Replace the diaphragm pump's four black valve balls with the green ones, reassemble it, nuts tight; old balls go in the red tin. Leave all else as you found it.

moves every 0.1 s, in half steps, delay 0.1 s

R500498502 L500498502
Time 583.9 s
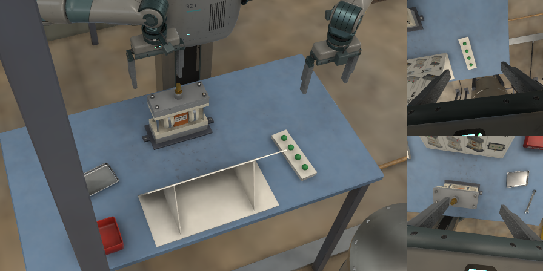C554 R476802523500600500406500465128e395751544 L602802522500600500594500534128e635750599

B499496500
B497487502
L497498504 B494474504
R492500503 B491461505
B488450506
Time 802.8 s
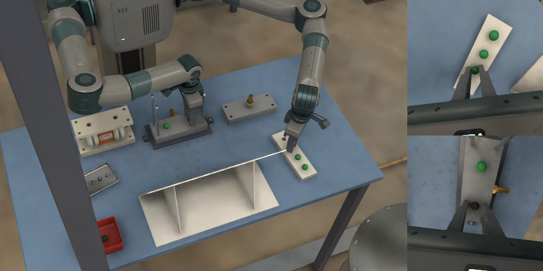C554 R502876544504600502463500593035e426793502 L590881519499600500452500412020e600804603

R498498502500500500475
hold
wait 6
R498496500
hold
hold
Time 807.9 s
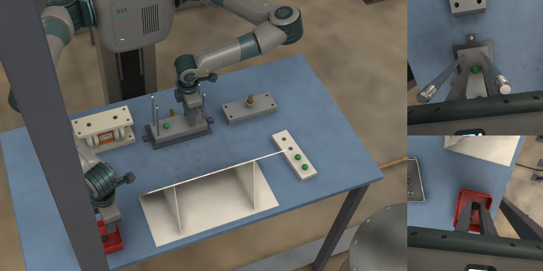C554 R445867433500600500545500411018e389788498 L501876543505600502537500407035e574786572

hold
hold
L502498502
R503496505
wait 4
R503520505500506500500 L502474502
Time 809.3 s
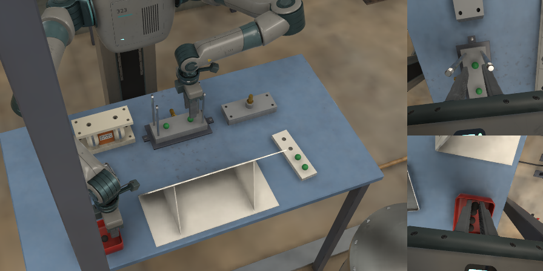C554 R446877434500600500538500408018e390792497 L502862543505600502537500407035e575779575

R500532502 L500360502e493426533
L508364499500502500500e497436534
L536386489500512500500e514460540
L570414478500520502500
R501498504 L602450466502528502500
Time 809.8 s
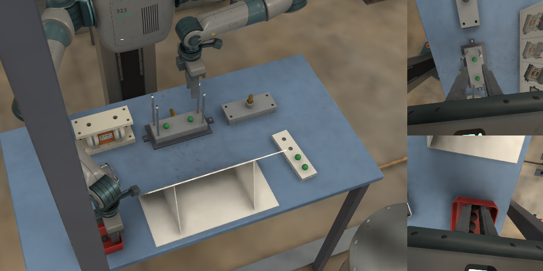C554 R446883434500600500538500407018e390796496 L504836542505600502534500406035e574764583

L621480459502530502500
L628506456502532502500
L628524456500532502500e553552536
L625538457500532500500
L623546457498532500500
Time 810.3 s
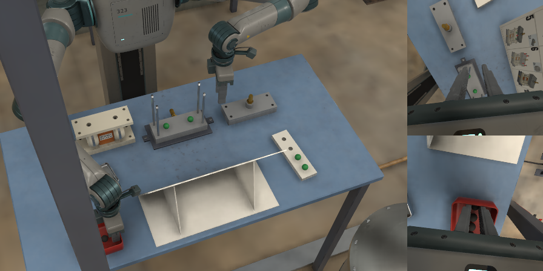C554 R446883434500600500538500407018e390796496 L531835533502600502511502401035e587773593

L621554457498532500500
L621556457498532500500
L619560458498532500500
L619560458498532500500e521550511
L617560458498532500500e515546506
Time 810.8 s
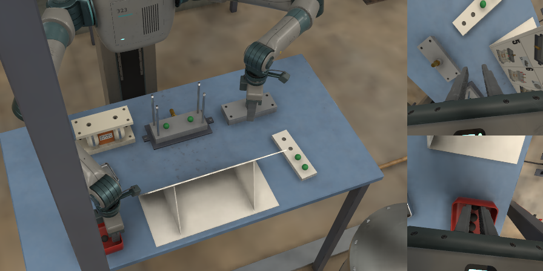C554 R446883434500600500538500407018e390796496 L553845524501600501490502400035e593782597

L619558458498532500500e512542504
L617558456498532500500e507544495
L617558456498532502500e502546486
L615558458498532500500e497542479
L609556461498530500500e493540477
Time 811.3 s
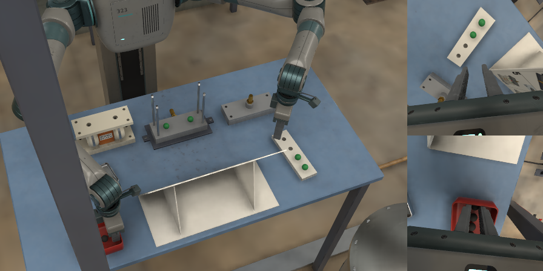C554 R446883434500600500538500407018e390796496 L577857516500600501468501405035e596791599

L596548465498528500500e490534474
L579540471498522500500e488530474
L551526481
L524512489496508497500
hold
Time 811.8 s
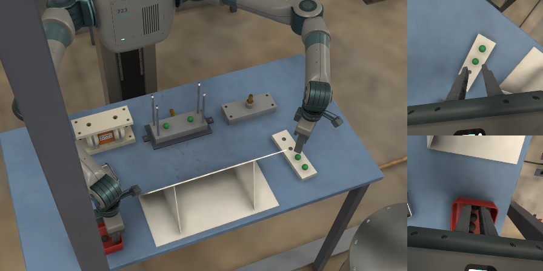C554 R446883434500600500538500407018e390796496 L594866510499600501453500412035e595798595

hold
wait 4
R498498502 L498498502
hold
hold
R498498502500500500513
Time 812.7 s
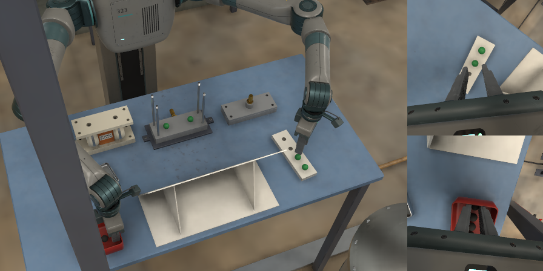C554 R446883434500600500538500407018e390796496 L595866509500600500452500412035e595798595

L498498502
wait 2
R498484502 L498508502
R497458504 L498528502
R484432512500482500500 L498550502
R458420528500452500500e450452511 L497566504
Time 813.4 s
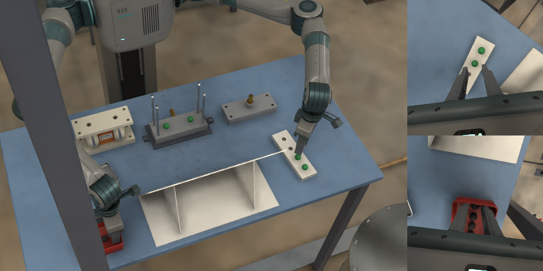C554 R446881434500600500538500407031e390795496 L594867509500600500452500412035e595799595

R426426548500420500500 L497566504500500500500
R402438567502398500500 L497556504
R393450584502386500540 L498538502
R395458596502380500540 L498520502
R413462611502378500540
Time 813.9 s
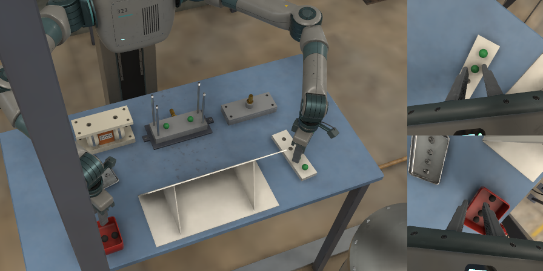C554 R433868443500600499578500438052e370786501 L594880509500600500452500412035e595805595

R438462624502378500527e391484545
R462460636502378500500
R480458643502380500500
R491460644504380503500
R501460646504380503500
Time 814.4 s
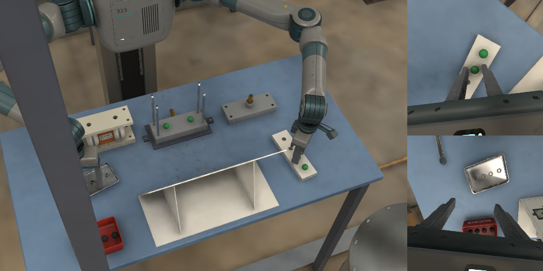C554 R420860467500600499598500519098e346782510 L594881509500600500452500412035e595806595

R510462645504378503500e469490520
R516460646504378501500e482486516
R522462645504378501500e493482509
R526462643504380501500e506480503 L500498502
R530466642502382500500e519478497
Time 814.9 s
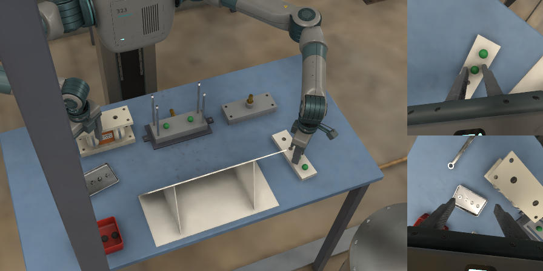C554 R422852496500600499551501586098e339780515 L594881509500600500452500412035e595806594

R533472638502384500500e530478490
R529490621502396500500e535486485
R523516592504416501500e533500480
R514530559504442501500 L500498502500500500475
R508526529504468501500
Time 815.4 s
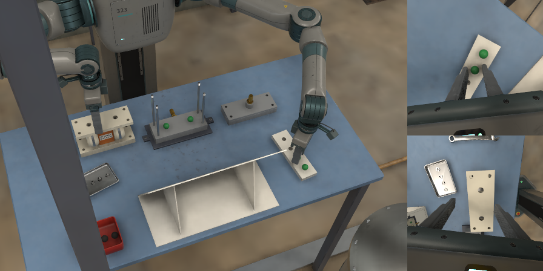C554 R427848521500600498477501597098e343776514 L594881509500600500452500412035e595806594

hold
R501502506 L498498502
hold
hold
hold
R500522502
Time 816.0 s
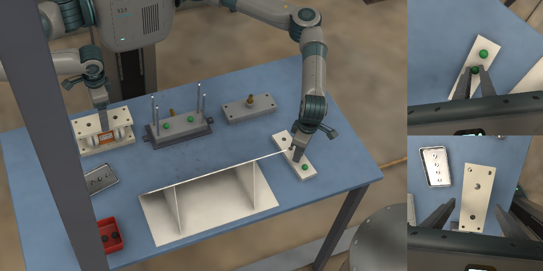C554 R429852525500600500463500593098e345777512 L594881509500600500452500412019e595806594

R500544502
R500560502
R500560502
R500542502
hold
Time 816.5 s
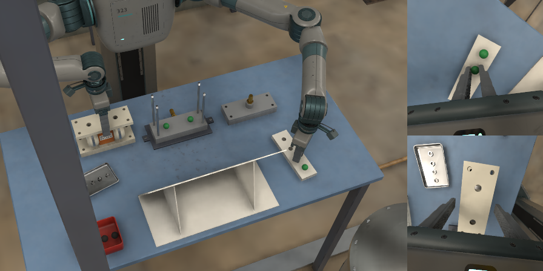C554 R429860525499600500463499593098e346782510 L594881509500600500452500412019e595806594

hold
hold
hold
R498498502500500500460
R498498502500500500460
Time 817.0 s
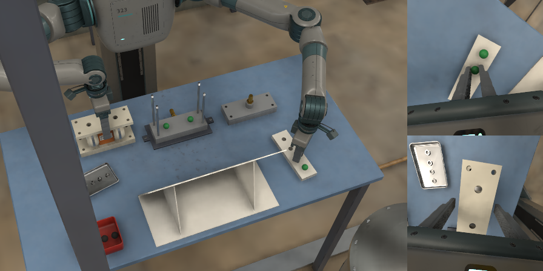C554 R429863525500600500463500593097e346784510 L594881509500600500452500412019e595806594

R498498502500500500467
hold
R500486502
R500466502e499478506
R502434502e498462512
R508404503e502444516
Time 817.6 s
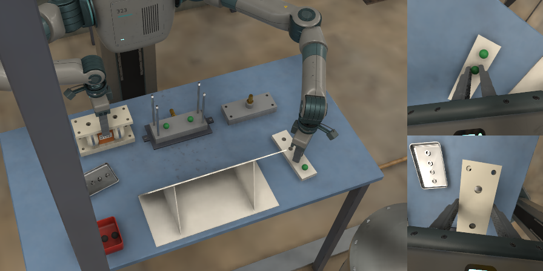C554 R429861525499600501463499593075e346783510 L594881509500600500452500412019e595806594

R515376506
R521364507
R525356508
R527356508e525428520
R531356510e531426521
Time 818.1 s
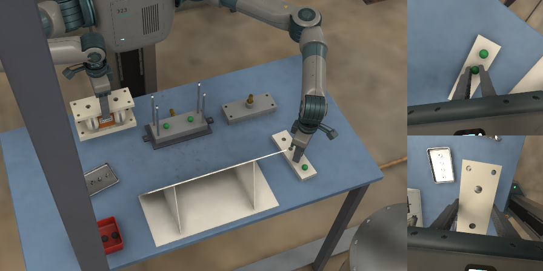C554 R432837525499600501463499593075e348771514 L594881509500600500452500412019e595806594

R535358511e537424522
R548368515e552426516
R566382518e571428510
R592410523e594434503
R613446528e616444496
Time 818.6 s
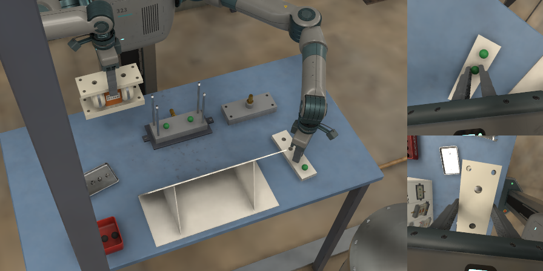C554 R443809528499600501463499593075e360753518 L594881509500600500452500412019e595806594

R629474533e630456492
R634490535e636464493
R634494535e640470498
R634494535e639476504
R629494533498500498500e632482509
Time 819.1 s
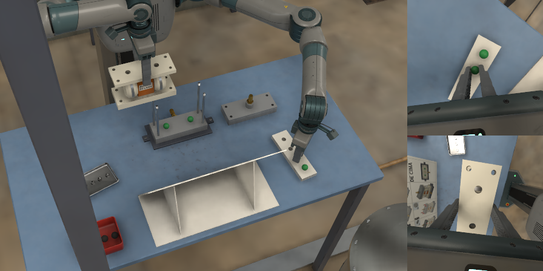C554 R467807534499600501463499593075e382746517 L594881509500600500452500412019e595806594

R619496531e624488512
R601500527e604494511
R578506519e582502508
R551508513e556506504
R525504506e530506500
